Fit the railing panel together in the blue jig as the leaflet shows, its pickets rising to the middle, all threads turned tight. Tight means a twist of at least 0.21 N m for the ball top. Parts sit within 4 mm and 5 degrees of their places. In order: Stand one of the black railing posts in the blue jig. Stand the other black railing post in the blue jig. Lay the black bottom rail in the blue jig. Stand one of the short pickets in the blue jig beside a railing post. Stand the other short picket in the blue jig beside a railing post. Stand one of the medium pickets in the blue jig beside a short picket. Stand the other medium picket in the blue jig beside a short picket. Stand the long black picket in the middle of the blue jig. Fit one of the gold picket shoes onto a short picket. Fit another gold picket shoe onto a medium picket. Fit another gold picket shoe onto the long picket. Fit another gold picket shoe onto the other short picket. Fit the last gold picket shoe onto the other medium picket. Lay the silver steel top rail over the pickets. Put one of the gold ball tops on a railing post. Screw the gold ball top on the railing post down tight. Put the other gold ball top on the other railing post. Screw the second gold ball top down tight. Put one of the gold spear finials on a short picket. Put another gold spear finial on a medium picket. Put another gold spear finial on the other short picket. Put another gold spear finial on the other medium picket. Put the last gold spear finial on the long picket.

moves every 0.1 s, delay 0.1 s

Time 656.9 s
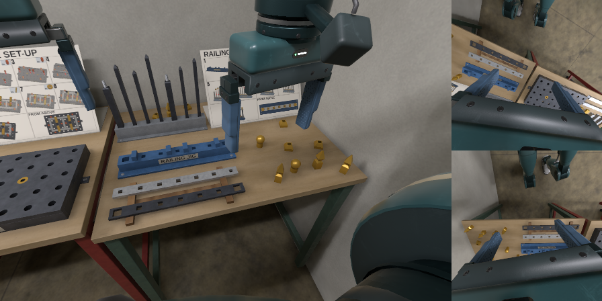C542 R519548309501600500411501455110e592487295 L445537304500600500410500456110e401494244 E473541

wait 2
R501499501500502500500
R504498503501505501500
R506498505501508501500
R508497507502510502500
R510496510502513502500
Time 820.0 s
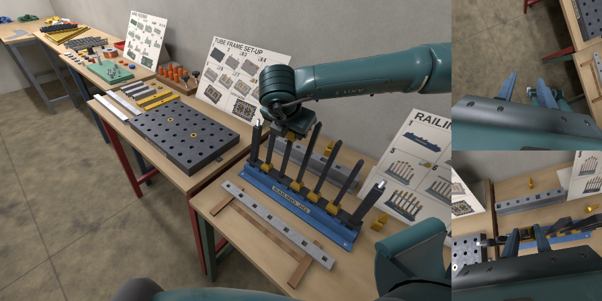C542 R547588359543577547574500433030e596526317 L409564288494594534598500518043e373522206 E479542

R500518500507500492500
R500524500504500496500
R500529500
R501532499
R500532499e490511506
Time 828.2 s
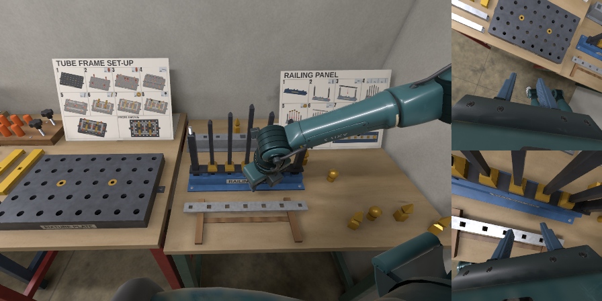C542 R528623345502596529583482553054e593536320 L409563288494594534598500518043e373521206 E479542

R488506493493471503500
R489506493495471505500
R488505493497471507500
R488505492499471507500
R488506492499471507500e503501498
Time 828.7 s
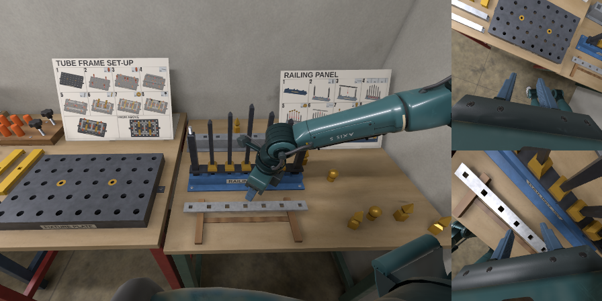C542 R522626341482597515545495589054e597538318 L409563288494594534598500518043e373521206 E479542

R489505492499471507500e501501499
R489504493499473507500e500501500
R492504494499478506500
R495503496499485504500
R498501498499492502500
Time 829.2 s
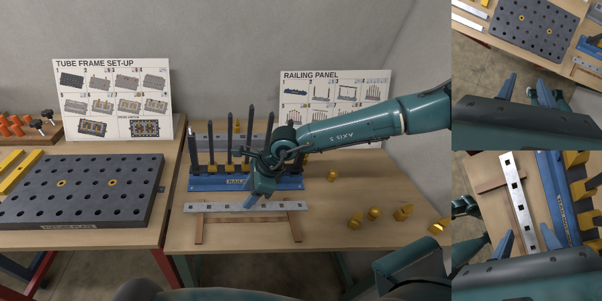C542 R517629337467594501501499600054e598540318 L409563288494594534598500518043e373521206 E479542

R499500499
hold
hold
R500512500
R501524500500499499500
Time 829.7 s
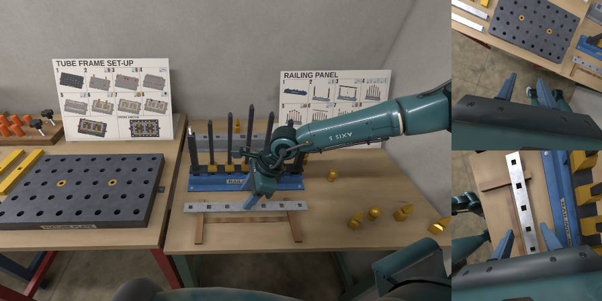C542 R516630337466594499496500600054e598540318 L409563288494594534598500518043e373521206 E479542

R501527500
R501523500
R500513499
R500504500
R500500500
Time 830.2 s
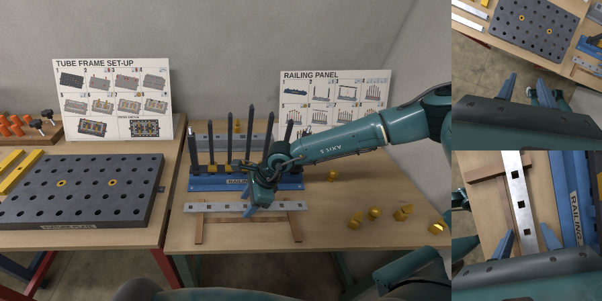C542 R516640337467594498495500600054e594545320 L409563288494594534598500518043e373521206 E479542

R500500500500501500460
R500500500500500500460
R501500500500500500460
R501500500500500500460
R500500499500500500464
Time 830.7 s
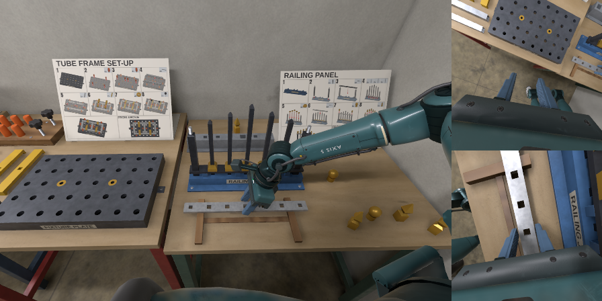C542 R517640337467594498496500600032e594545320 L409563288494594534598500518043e373521206 E479542

hold
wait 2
R500488500
R499475501
R498465507e508484496
R498461511e507483495
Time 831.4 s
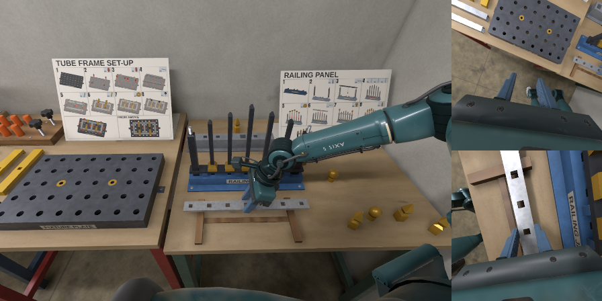C542 R517636337467594498496500600032e596544319 L409563288494594534598500518043e373521206 E479542

R499458518e505485496
R500455520e504484496
R501450516
R501447509
R501446503
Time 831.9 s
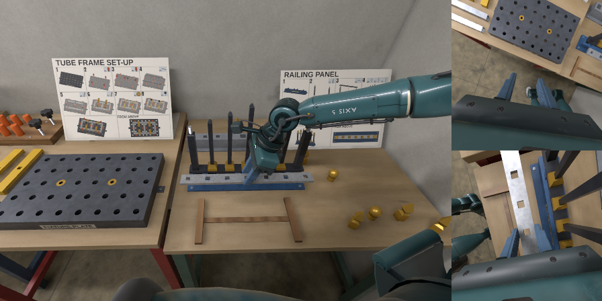C542 R517614345467595498496500600032e599534316 L409563288494594534598500518043e373521206 E479542

R501446501
R502447500
R502447500e505484493
R502446500e502482494
R501446502e499483496
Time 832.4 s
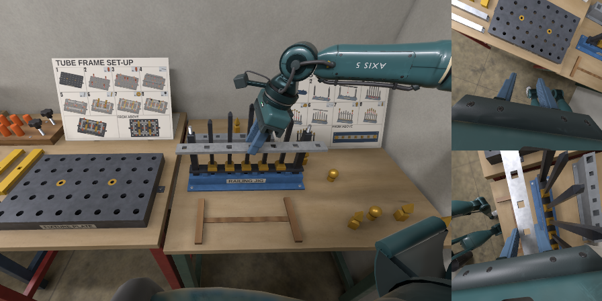C542 R518586346468595499496500600032e602527312 L409563288494594534598500518043e373521206 E479542

R501450510e495484499
R501456521e490485503
R501474534e484491509
R499492541e481496512
R499504536
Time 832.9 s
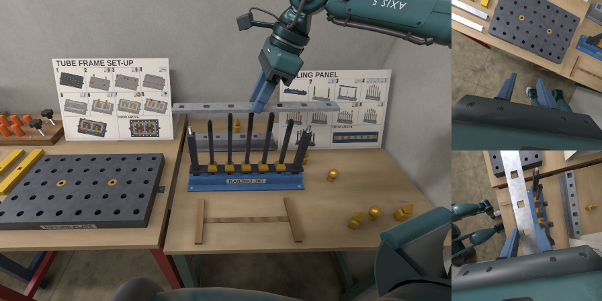C542 R518563355468595499496500600032e598519314 L409563288494594534598500518043e373521206 E479542

R500506526501501501500
R500504513
hold
hold
hold
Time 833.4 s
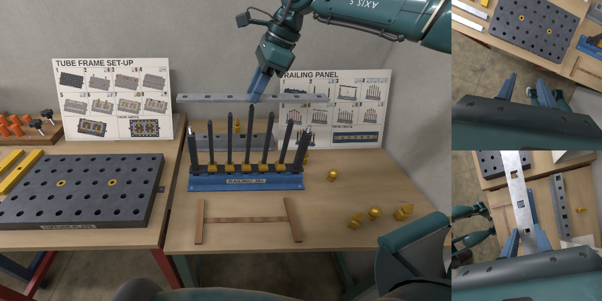C542 R518566367467594499497500600032e593520317 L409563288494594534598500518043e373521206 E479542

hold
R501506500500500499500
R501514500
R501519500
R501519500
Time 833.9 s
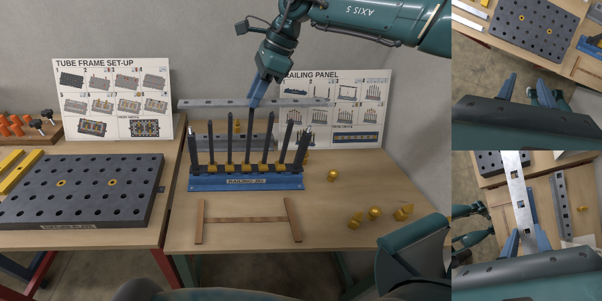C542 R518570367468595499497500600032e593521318 L409563288494594534598500518043e373521206 E479542

R501518499
R500518499
R500518500
R500517500
R500516499
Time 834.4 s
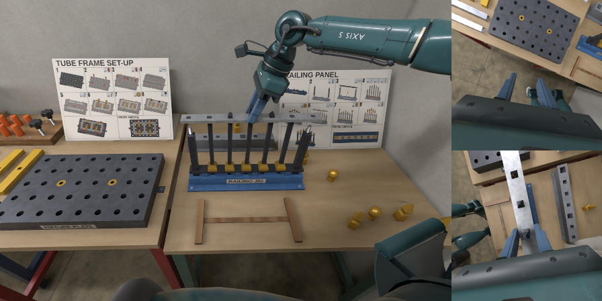C542 R518581366468595499497500600032e594525318 L409563288494594534598500518043e373521206 E479542

R501517499e500504501
R501518500e500504501
R500516500e498503502
R500509499
R500502499
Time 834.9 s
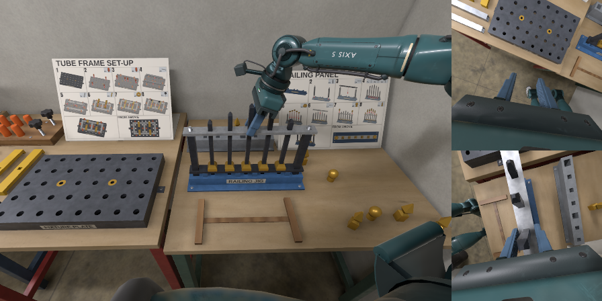C542 R518592366468595499496500600032e593528319 L409563288494594534598500518043e373521206 E479542

hold
hold
hold
hold
hold
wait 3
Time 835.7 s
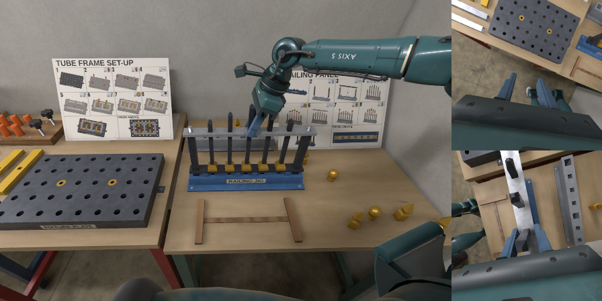C542 R518592366468595499497500600032e593528319 L409563288494594534598500518043e373521206 E479542

R500500500500500500513
hold
hold
hold
R500493500
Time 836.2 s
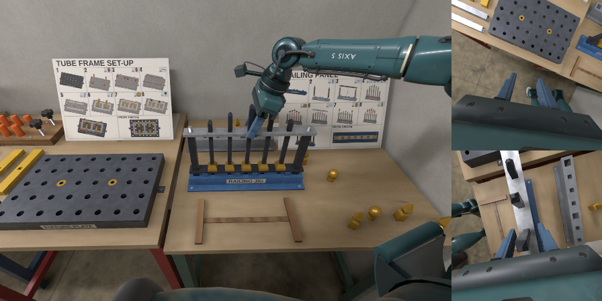C542 R518591366468595499497500600045e593528319 L409563288494594534598500518043e373521206 E479542

R500480500
R500468500
R500461500
R501458500499500500509
R503458500
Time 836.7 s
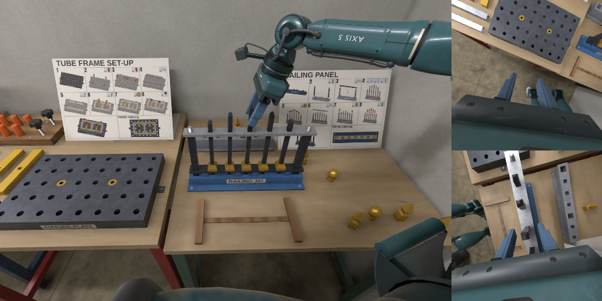C542 R518579367468595499497500600045e594525318 L409563288494594534598500518043e373521206 E479542

R515466501500500499500
R534481501500500497500e515494488
R548493501500500496500e523500484
R553499500500500496500e525505483
R553501500500500496500
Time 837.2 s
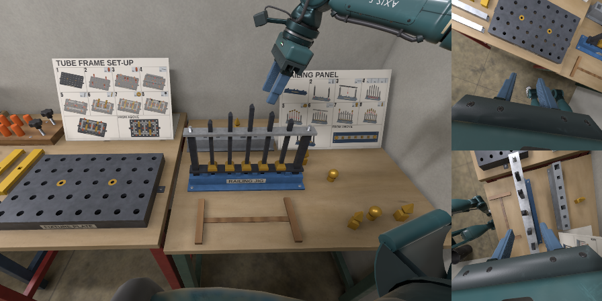C542 R531565367471596499497500600054e599521314 L409563288494594534598500518043e373521206 E479542

R553501501500500496500
R553500501500500496500
R553500501500500496500
R553500501500500495500
R553501501500500495500
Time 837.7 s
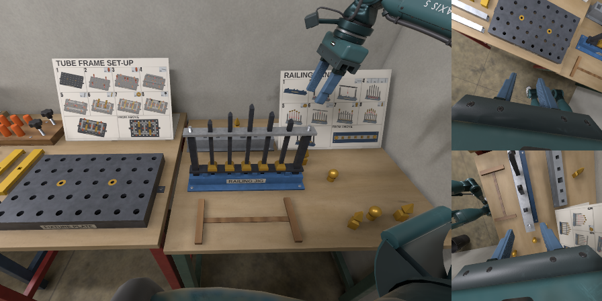C542 R560565368478597499497500600054e610526305 L409563288494594534598500518043e373521206 E479542

R552504501500500496500
R552511501500500495500e511507488
R545522500500500495500e510508489
R534535500500500495500e508509492
R522545500500500495500
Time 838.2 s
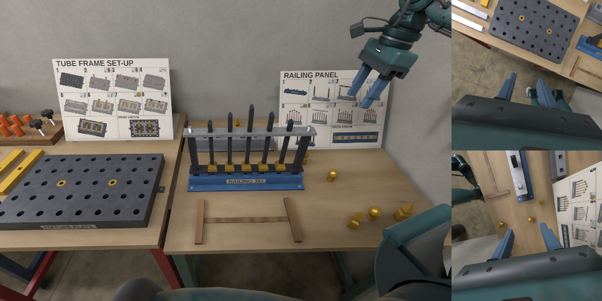C542 R587570368486599499497500600054e617530298 L409563288494594534598500518043e373521206 E479542

R510549500500500495500
R503551500500500495500
R501552500500500496500
R501552500500500496500
R501553500501500496500
